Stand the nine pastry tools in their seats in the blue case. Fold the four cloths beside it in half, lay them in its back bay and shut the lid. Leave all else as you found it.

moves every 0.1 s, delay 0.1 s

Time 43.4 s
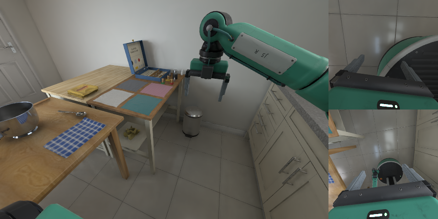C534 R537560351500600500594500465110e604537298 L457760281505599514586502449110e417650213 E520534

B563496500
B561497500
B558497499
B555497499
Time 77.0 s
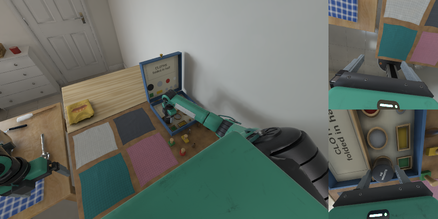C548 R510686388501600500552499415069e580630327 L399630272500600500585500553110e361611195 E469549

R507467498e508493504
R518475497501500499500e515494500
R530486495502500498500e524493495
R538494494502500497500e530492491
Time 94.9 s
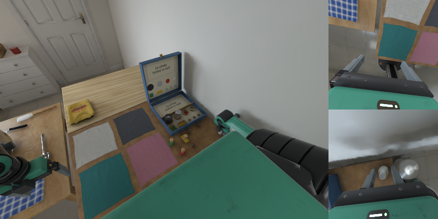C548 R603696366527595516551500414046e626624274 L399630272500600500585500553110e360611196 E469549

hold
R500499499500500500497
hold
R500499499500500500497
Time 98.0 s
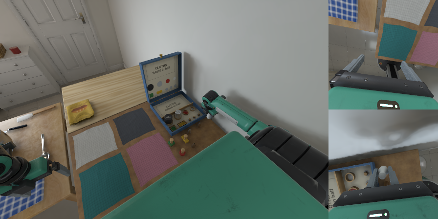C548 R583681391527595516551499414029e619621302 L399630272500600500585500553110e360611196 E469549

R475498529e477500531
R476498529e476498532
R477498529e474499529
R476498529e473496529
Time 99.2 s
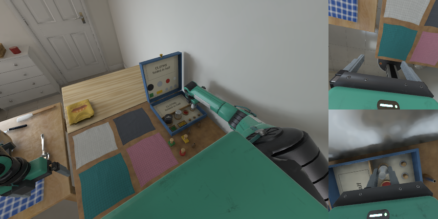C548 R561688419527595516551500414029e592620331 L399630272500600500585500553110e360611195 E469549

hold
hold
hold
R500500500
R500502500
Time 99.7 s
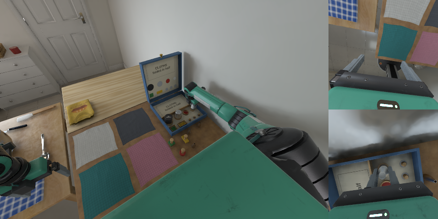C548 R561688419527595516551500414029e592620331 L399630272500600500585500553110e360611195 E469549

R500503499
R500504499
R500504499
R500503499e498498503
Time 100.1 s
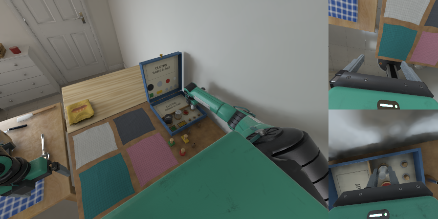C548 R561690419527595516551500414029e591620331 L399630272500600500585500553110e360611195 E469549

R500503499e499496505
R500503500e499496504
R500503499
R500503499
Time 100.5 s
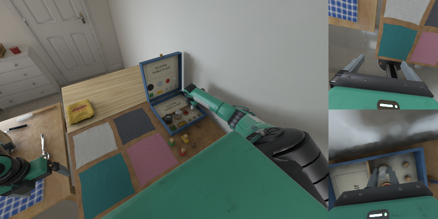C548 R560692419527595516551500414029e591619332 L399629272500600500585500553110e360611195 E469549

R500504499
R500503499
R500503498
R500503498
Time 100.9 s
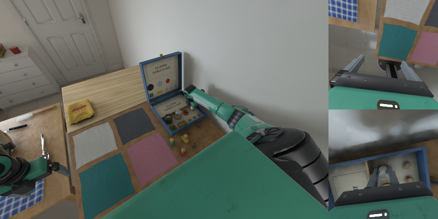C548 R561694419527595516551500414029e591619332 L399629272500600500585500553110e360611195 E469549

R500499499
hold
hold
hold
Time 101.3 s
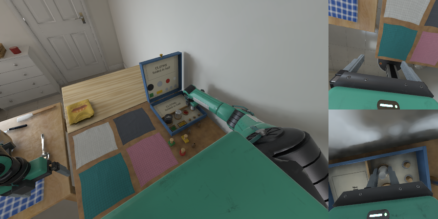C548 R561694419527595516551500414029e591619332 L399630272500600500585500553110e360611195 E469549

hold
hold
R500499498500500500510
hold
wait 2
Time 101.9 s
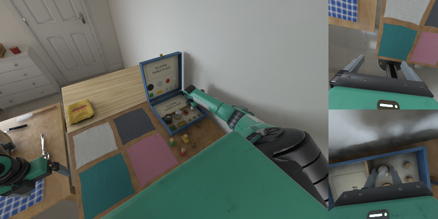C548 R560694419527595516551500414039e591619332 L399629272500600500585500553110e360611195 E469549

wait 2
R500490499
R500481499500500500504
R500473498
R499468498
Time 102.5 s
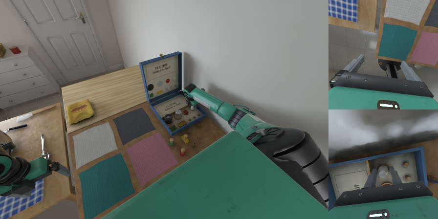C548 R560689419527595516551500414043e594617332 L399629272500600500585500553110e360611195 E469549

R499468498
R499471498500500501503
R499477498
R499484499e500498501
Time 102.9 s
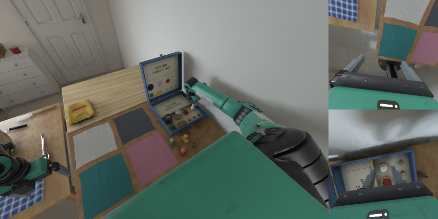C548 R560676419526595516551500414046e598613333 L399629272500600500585500553110e360611195 E469549

R499491499e497501501
hold
hold
hold
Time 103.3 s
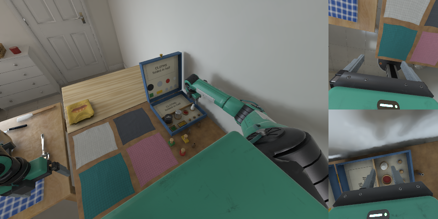C548 R560673419526595516551500414046e598613333 L399630272500600500585500553110e360611195 E469549

R500500498
R496502493500499500500
R491506485499499500500
R485511475499498501500e500512490
R479515465498498503500e502517484
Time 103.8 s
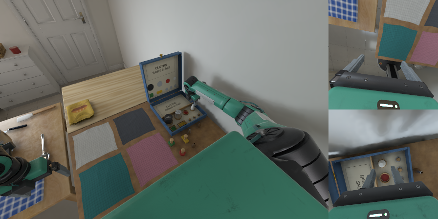C548 R556676413525596515553500415046e598615330 L399630272500600500585500553110e360611195 E469549

R476517455498498503500e504518481
R474517446498498504500e506519477
R473517438497498505500e507521472
R474515432496499505500e508520469
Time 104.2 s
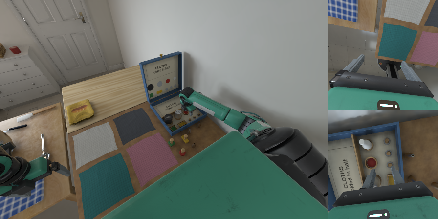C548 R544684390519597513556500417046e602623320 L399629272500600500585500553110e360611195 E469549

R476511428496500506500e509519467
R479505426496500506500e511517465
R483501427495501506500e512514465
R487496431495502506500e511511465
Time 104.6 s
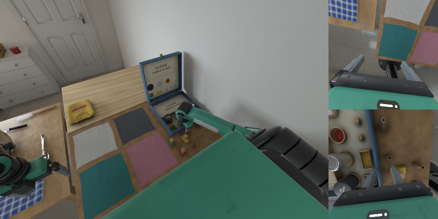C548 R535687362511599508556500417046e606629308 L399629272500600500585500553110e360611196 E469549

R490493437496502506500e511508467
R493491445497502505500e510506471
R496490455497502504500e508504475
R497491466497502503500e506502481
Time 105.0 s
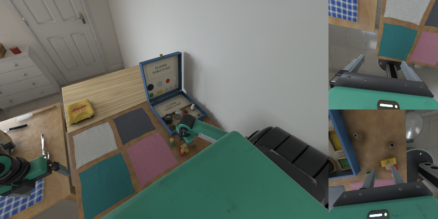C548 R531683334502600502553501415046e612633291 L399629272500600500585500553110e360611196 E469549

R499493477498501502500e503501487
R500496487499501501500e502501493
R500499495
hold
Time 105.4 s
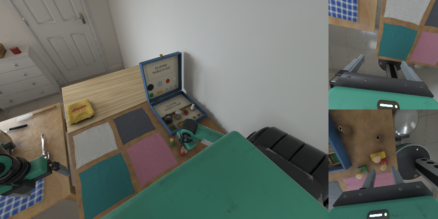C548 R530682328500600500551500414046e614633287 L399630272500600500585500553110e360611196 E469549

hold
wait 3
R501499500
hold
hold
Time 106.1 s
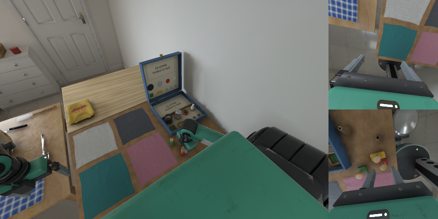C548 R531682328500600500551500414046e614633287 L399630272500600500585500553110e360611196 E469549

R500504499
R501509499500500500497
R501514499
R501516500
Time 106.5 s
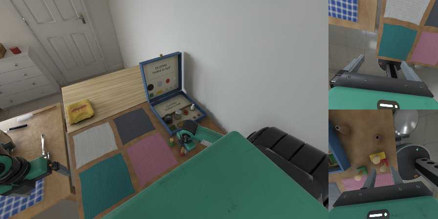C548 R531686328500600500551500414043e614633287 L399630272500600500585500553110e360611196 E469549

R500515500500500501500
R500514499
R500511499e497504496
R501507500e497504497
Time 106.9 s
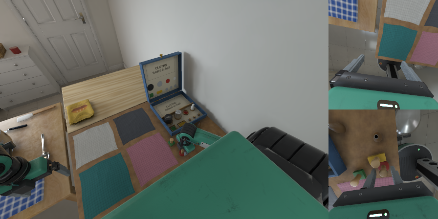C548 R531692328500600500551500414043e613634285 L399629272500600500585500553110e360611196 E469549

R501503500e498502499
Re499500500
hold
hold
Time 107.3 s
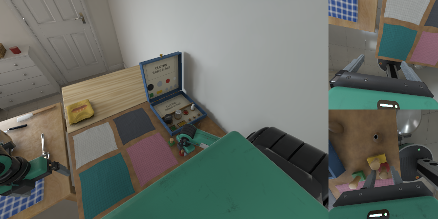C548 R531693328500600500551500414043e613635284 L399629272500600500585500553110e360611196 E469549

R500499499500500500495
hold
R500499499500500500495
hold
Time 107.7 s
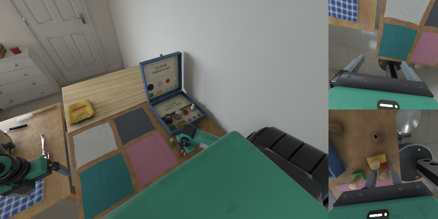C548 R531693328500600500551500414033e613635284 L399629272500600500585500553110e360611196 E469549

R500500500500500500495
hold
R501499499500500500495
R501499499
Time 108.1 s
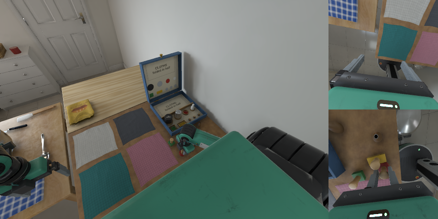C548 R531693328500600500551500414023e613635285 L399629272500600500585500553110e360611196 E469549

R501499499500500500495
hold
hold
hold
R500490499
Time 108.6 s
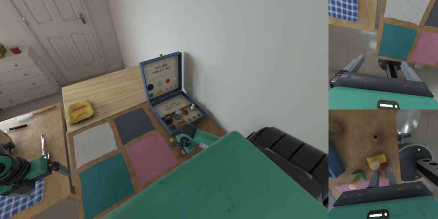C548 R531693328500600499551500414023e613635285 L399629272500600500585500553110e360611196 E469549

R500478499
R500468499
R500462500e508485523
R501463504e509480530
